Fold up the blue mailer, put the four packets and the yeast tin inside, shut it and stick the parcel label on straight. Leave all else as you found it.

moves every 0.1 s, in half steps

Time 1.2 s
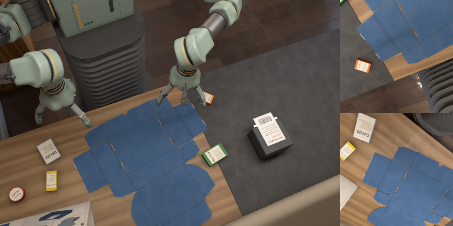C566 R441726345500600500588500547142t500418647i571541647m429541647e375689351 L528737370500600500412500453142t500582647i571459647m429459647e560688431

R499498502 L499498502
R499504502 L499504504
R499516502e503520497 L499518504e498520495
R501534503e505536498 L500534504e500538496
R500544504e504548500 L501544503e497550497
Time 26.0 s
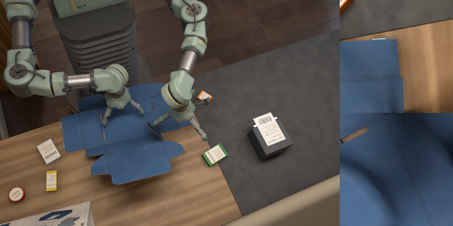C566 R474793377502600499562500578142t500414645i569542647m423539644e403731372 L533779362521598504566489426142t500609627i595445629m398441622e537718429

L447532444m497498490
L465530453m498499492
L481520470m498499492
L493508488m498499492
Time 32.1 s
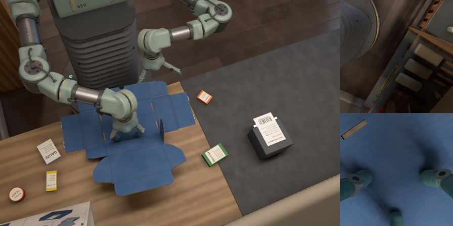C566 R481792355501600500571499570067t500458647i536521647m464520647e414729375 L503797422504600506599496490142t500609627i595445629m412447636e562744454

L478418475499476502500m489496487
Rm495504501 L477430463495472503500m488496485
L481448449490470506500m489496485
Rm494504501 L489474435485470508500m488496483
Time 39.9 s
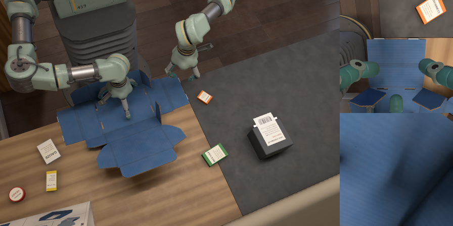C566 R474792387500600500461500592142t500418646i572541646m429541646e405723373 L530760401500600500580500440052t500539646i527484645m473484645e565712461

L497496503
hold
Li501499500
hold
hold
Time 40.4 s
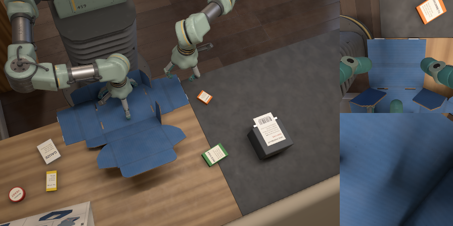C566 R474792387500600500461500592142t500418646i572541646m429541646e405723373 L530760402500600500580500440068t500542646i536479646m464479647e565712462

R489456503498510499500t500492496i506504496m492505496 L483500495
R477418502498522499500t500483490i514508490m483510488 L468502487
R451388499498532501500t500476483i521512485m477514483 L439504473
R424388496498538501500t500480484i519511485m482511485 L414506460
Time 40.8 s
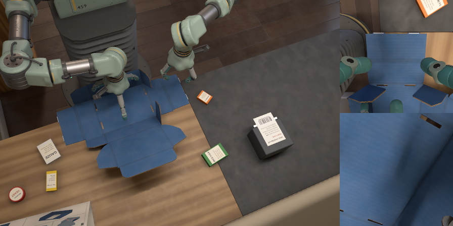C566 R471781387500600499471501596142t500398634i587550636m411552634e403718373 L526760400500600500580500440068t500542646i536479646m464479647e564712459

R395410488497540503500i512507490m489506491 L395510450500502500500
R376434482496540505500t500496496 L386512446
R363456477496540505500 L384514445e428520408
R357470477498538506500 L386518448
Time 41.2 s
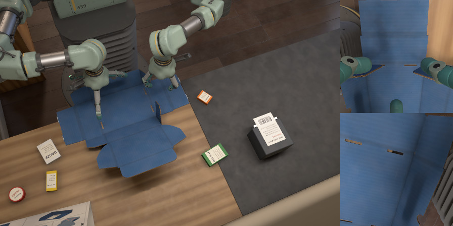C566 R453771384498600498491502600142t500391627i594554630m404555628e388710374 L509762391500600501579500439068t500542646i536479646m464479647e555713446

R354478480498538506500 L387526450
R354484487498536506500 L390536453
R354492495496534505500 L405556459
R353500505496532505500 L426576469
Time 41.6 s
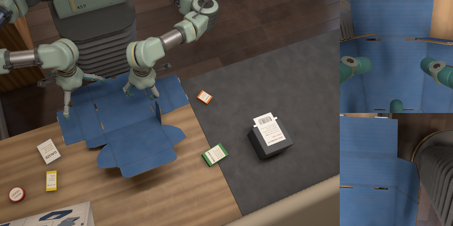C566 R434769381496600497507503600142t500391627i594554630m404555628e367709376 L495767385500600501579500439068t500542646i536479646m464479647e544717435

R355510516499528504500 L453596481
R356518527499526502500 L475604491
R360524534501524502500 L490602497
R365532538501522502500 L498594501
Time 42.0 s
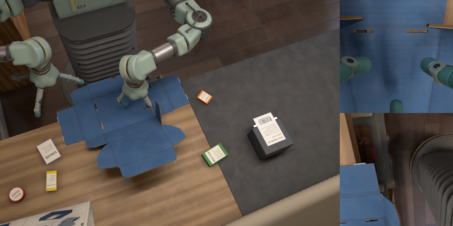C566 R410772384494600498523504597142t500391627i594554630m404555628e346713383 L489784382500600501579500439068t500542646i536479646m464479647e540727430

R379552533508518502500 L501576504
R399576526515514504500 L501558504
R442598515522508504500 L501544504
R486604506523504506500 L501536502
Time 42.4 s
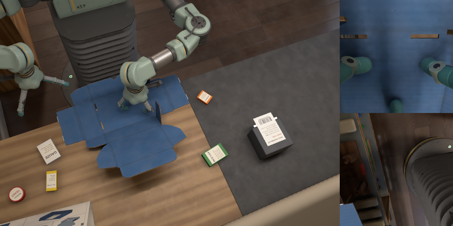C566 R395783388493600505530497595142t500391627i594554630m404555628e330721392 L489792382500600500579500439068t500542646i537479646m464479646e540734430

R533586501517500507500 L503526503
R563562499510500509500 L503526503
R563534499
Li499500502
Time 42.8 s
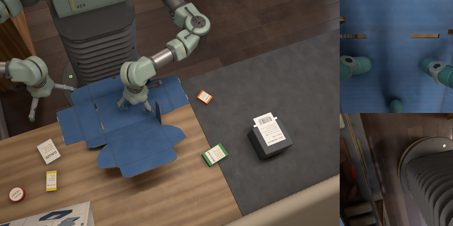C566 R402793388489599511530492595142t500391627i594554630m404555628e338726385 L489792382500600500579500439068t500541646i537479645m464479646e540735430

Lt500501501m499500502
hold
Li498500502
L503526503
Lt500501501i498499502
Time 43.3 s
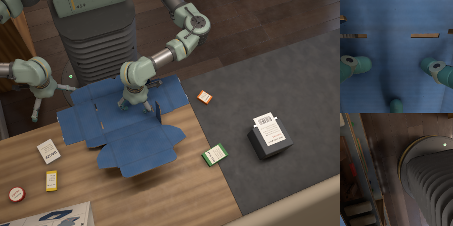C566 R403793388489599511530493595142t500391627i594554630m404555628e341726384 L489792382500600500579500439068t500541647i537479646m464479646e540735430

Lm498499502
R502498499
R504498499 Lt500502500i498499502
hold
R504498499
hold
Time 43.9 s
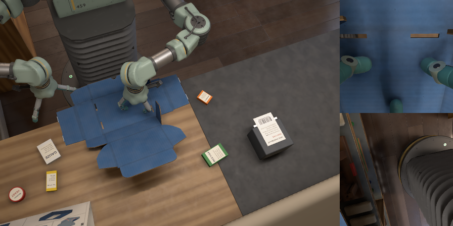C566 R404793388489599511530493595142t500391627i594554630m404555628e341726383 L489792382499600500579501439067t500542646i537479646m464479646e540735430

Lm497499502
Lt500502501i497499502
hold
R504494487502494499500
R510486465505484497500 Lt500503500
R516478442508474494500
R522472429508472494500 Li497498501
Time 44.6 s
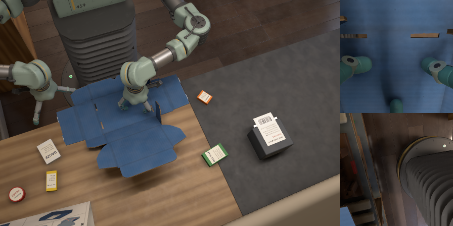C566 R405792384489599513525490596142t500391627i594554630m404555628e342725383 L489792382499600501579501439068t500543647i537479647m464480647e540735430

R530468427506476493500 Lm496498501
R541464435501484496500
R554464446493492496500 Lt500501500
R564466462485498494500
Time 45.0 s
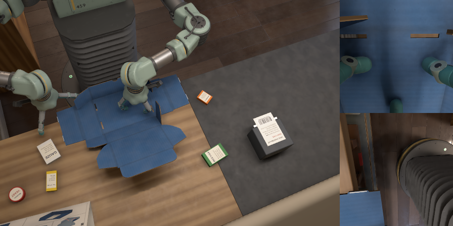C566 R410788374491599514514488598142t500391627i594554630m405555629e347722381 L489792382499600501579501439069t500543646i537479646m464479646e540735430

R574472479479500492500m500500499 Lt500500501
R580478495476500489500
R581488514480500490500m498500497
R579498530484500491500m496501496
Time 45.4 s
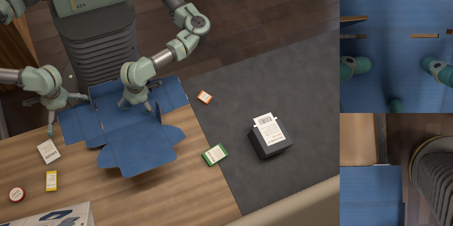C566 R421784371495600503513498599142t500391627i594554630m408554631e355720378 L489792382500600500579500439069t500543647i537479646m464479646e540734430

R567508552m495502496
R554520569m493503494
R536512549498500499500m493504494e541506488 Lm495498502
R521488498497500503500m495503495e531484494
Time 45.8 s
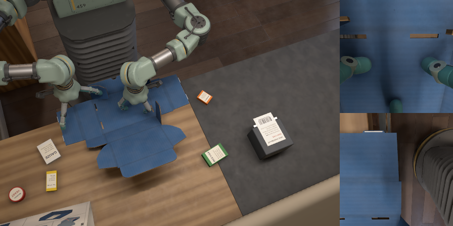C566 R430786379497600499513502599142t500391627i594554630m405554629e362722375 L489792382500600500579500439069t500542647i537479646m464479646e540734430

R506464440496500505500e516464500 Lt500499500
R488452399496500507500
R467458385494500507500
R443470385492500506500m500501500
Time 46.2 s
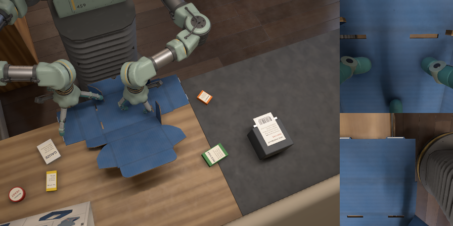C566 R429781369494600497513504599142t500391627i594554630m403555628e363717375 L489792382500600500579500439068t500542647i537478646m464479647e540734430

R423484388488502505500m501500500 Lm495499502
R411492393488502505500m501500501 Li496500502
R414500391488500505500
R428508385490498506500
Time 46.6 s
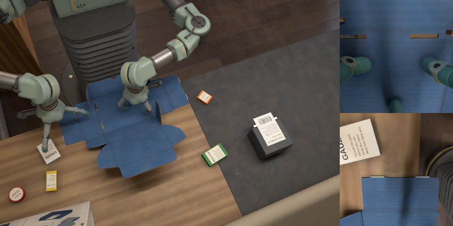C566 R417779352492599492514509599142t500391627i594554630m404556628e356715378 L489792382500600500579501439068t500542647i537479647m464479647e540734430

R449516376493494504500
R474526370495492503500
R492534371498490501500
R509544378501488498500 Li497499501m495499501
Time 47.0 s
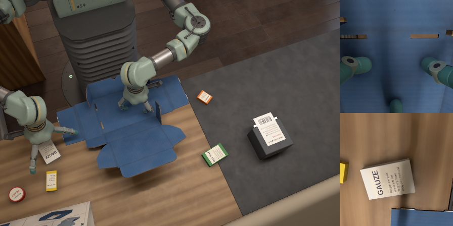C566 R411782333490599489510512599142t500391627i594554630m404556628e358717377 L489792382499600501579501439068t500542647i536479647m464479647e540734430

R520554398504488495500 Lt500499499
R533564424508488492500
R543558458509490496500
R551536487507494504500
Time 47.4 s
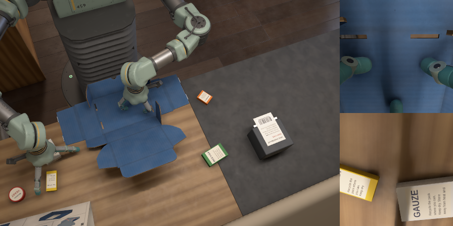C566 R414791320494599492505508600142t500391627i594554630m404556628e369723373 L489792382499600501579501439068t500541646i536479646m464479646e540734430

R563510513503496511500
R576492533498498514500 Lt500500501
R570482546496504515500 Lt500501501
R545472556494510515500
